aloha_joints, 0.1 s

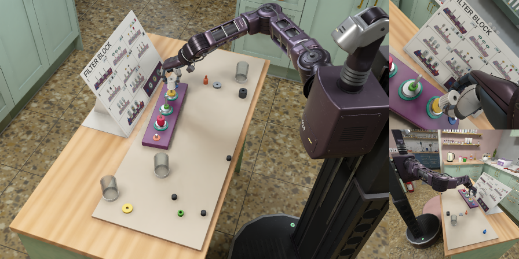R joints 66 84 -81 101 -126 51 -127, 459 -458 113, 0 0 -100, 93 -38 0, 26, tips 13 18 105, 20 55 106, 5 56 105, -9 36 47, -18 35 43. Torso joints 685. Base. Camera 562 749 1168, -11 -67 -74, -99 13 4
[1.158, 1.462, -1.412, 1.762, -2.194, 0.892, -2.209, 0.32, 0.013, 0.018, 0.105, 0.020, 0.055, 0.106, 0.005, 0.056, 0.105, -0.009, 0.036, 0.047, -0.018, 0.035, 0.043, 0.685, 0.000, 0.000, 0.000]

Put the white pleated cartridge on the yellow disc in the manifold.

[1.123, 1.446, -1.432, 1.740, -2.232, 0.845, -2.175, 0.13, 0.013, 0.027, 0.103, 0.019, 0.050, 0.105, 0.005, 0.053, 0.104, -0.009, 0.035, 0.047, -0.018, 0.035, 0.043, 0.685, 0.000, 0.000, 0.000]
